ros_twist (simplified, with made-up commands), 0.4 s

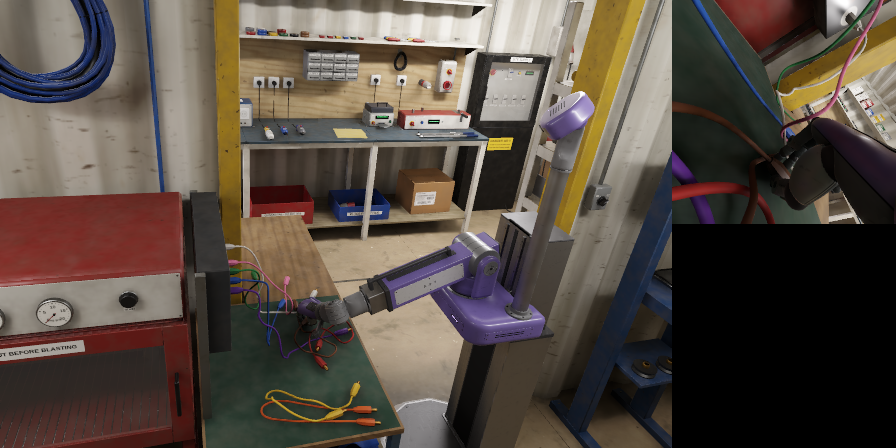R 607 -128 20, -10 -46 -88, 64 -71 30, 15, tips 14 32 122, 24 62 123, 6 61 123, -8 28 65, -17 31 57. Base. Camera 988 1286 1157, -28 -85 -45, -96 28 8

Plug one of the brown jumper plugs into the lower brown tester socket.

twist: {linear: {x: -0.003, y: 0.004, z: 0.027}, angular: {x: 0.06, y: 0.06, z: 0.02}}
gripper: {position: 0.000}
thumb: {thumb_x: 0.000, thumb_y: 0.000, thumb_z: 0.000}
index: {index_x: 0.000, index_y: 0.000, index_z: 0.000}
middle: {middle_x: 0.000, middle_y: 0.000, middle_z: 0.000}
ring: {ring_x: -0.002, ring_y: 0.002, ring_z: -0.002}
little: {little_x: 0.000, little_y: 0.000, little_z: 0.000}
cmd_vel: {linear: {x: 0.000, y: 0.000}, angular: {z: 0.000}}
